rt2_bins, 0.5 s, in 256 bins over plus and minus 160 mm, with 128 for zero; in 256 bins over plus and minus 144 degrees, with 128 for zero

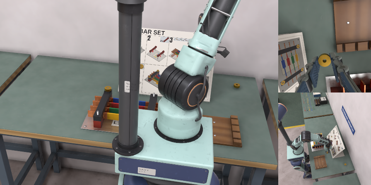R 428 -67 121, 0 1 -100, -99 -17 0, 27. Base. Camera -785 10 860, 83 12 -55, 16 -99 3

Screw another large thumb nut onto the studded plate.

0 119 193 129 128 128 178 225 128 128 128
